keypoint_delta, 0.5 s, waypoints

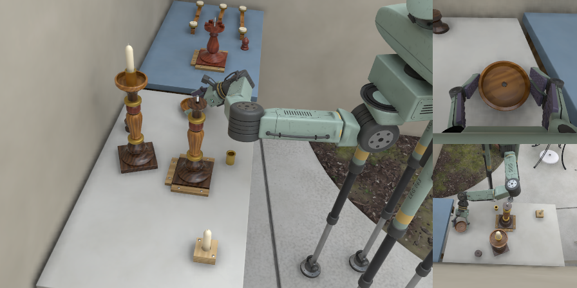R -27 952 1297, -72 64 26, 27 -8 96, 92. Camera 978, 5 66 75, 100 -7 0

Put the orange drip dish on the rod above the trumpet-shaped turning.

R505349395503499509496500490
